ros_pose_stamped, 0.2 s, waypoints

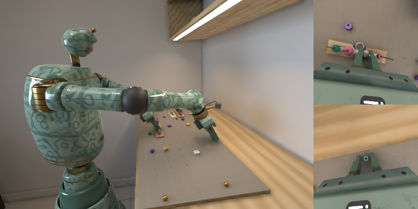R 719 -148 33, 48 2 -88, 4 -100 0, 27. L 466 2 39, 48 2 -87, 4 -100 0, 18. Base. Camera 443 -843 391, 3 97 -25, 100 -5 -8
right_pose: {position: {x: 0.7192, y: -0.1481, z: 0.0330}, orientation: {x: -0.969, y: -0.021, z: -0.246, w: 0.005}}
right_gripper: {position: 0.0268}
left_pose: {position: {x: 0.4659, y: 0.0021, z: 0.0388}, orientation: {x: -0.968, y: -0.019, z: -0.250, w: 0.006}}
left_gripper: {position: 0.0185}
base: {forward: 0.0000, left: 0.0000, turn_left: 0.000}

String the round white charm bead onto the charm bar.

right_pose: {position: {x: 0.7187, y: -0.1482, z: 0.0306}, orientation: {x: -0.969, y: -0.021, z: -0.247, w: 0.005}}
left_pose: {position: {x: 0.4656, y: 0.0019, z: 0.0369}, orientation: {x: -0.968, y: -0.019, z: -0.250, w: 0.006}}
left_gripper: {position: 0.0136}
base: {forward: 0.0000, left: -0.0001, turn_left: 0.000}
